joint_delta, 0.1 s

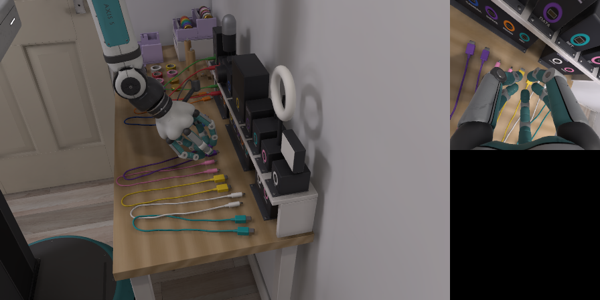R joints 18 53 121 -18 -31 112, 580 -123 111, 60 -3 -80, -30 -93 -19, 26, tips 0 -21 147, 19 -7 146, 12 17 147, -12 17 147, -20 -7 147. Torso joints 820. Base. Camera 469 -896 682, 16 78 -60, 97 -22 -2

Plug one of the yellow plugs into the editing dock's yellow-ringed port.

R552521452425557530499t500500500i499501500m500500500r500500500l500501500
